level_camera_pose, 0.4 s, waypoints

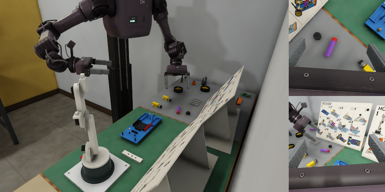R -159 233 737, 99 10 8, 8 1 -100, 110. L 186 398 902, 3 77 -64, -100 -1 -6, 110. Base. Camera 546, 0 45 89, 100 0 0
R460558434599510508508501400110 L547599475503577436400499494110 B500500500

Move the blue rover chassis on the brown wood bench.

L544606475503582442400500496110
